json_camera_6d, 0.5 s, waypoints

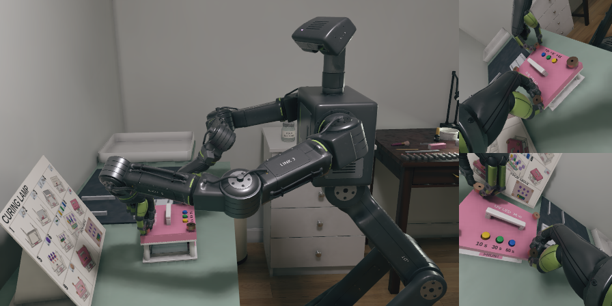R -124 143 1353, 2 96 30, -99 -4 17, 17, tips 13 30 124, 24 62 125, 6 62 124, -10 42 57, -22 41 52. L -227 200 1185, 2 95 31, -17 31 -93, 17, tips 17 -31 124, 23 -62 125, 7 -63 124, -10 -41 57, -22 -41 51. Base. Camera 661, -2 -95 -31
{"right": {"position": [-0.124, 0.143, 1.353], "rotation": [-0.170, 0.293, -0.941, -0.985, -0.035, 0.167], "gripper": 0.017, "thumb": [0.013, 0.030, 0.124], "index": [0.024, 0.062, 0.125], "middle": [0.006, 0.062, 0.124], "ring": [-0.010, 0.042, 0.057], "little": [-0.022, 0.041, 0.052]}, "left": {"position": [-0.227, 0.200, 1.185], "rotation": [0.985, 0.034, -0.169, -0.171, 0.313, -0.934], "gripper": 0.017, "thumb": [0.017, -0.031, 0.124], "index": [0.023, -0.062, 0.125], "middle": [0.007, -0.063, 0.124], "ring": [-0.010, -0.041, 0.057], "little": [-0.022, -0.041, 0.051]}, "base": [0.000, 0.000, 0.000]}

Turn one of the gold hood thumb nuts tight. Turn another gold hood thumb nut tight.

{"right": {"position": [-0.125, 0.142, 1.352], "rotation": [0.180, 0.297, -0.938, -0.984, 0.068, -0.168], "gripper": 0.032, "thumb": [0.015, 0.023, 0.124], "index": [0.024, 0.070, 0.125], "middle": [0.005, 0.070, 0.125], "ring": [-0.010, 0.040, 0.062], "little": [-0.021, 0.040, 0.056]}, "left": {"position": [-0.227, 0.199, 1.186], "rotation": [0.984, -0.077, 0.163, 0.179, 0.302, -0.936], "gripper": 0.027, "thumb": [0.016, -0.026, 0.124], "index": [0.023, -0.067, 0.125], "middle": [0.007, -0.068, 0.124], "ring": [-0.010, -0.040, 0.059], "little": [-0.021, -0.040, 0.053]}, "base": [0.000, 0.000, 0.000]}
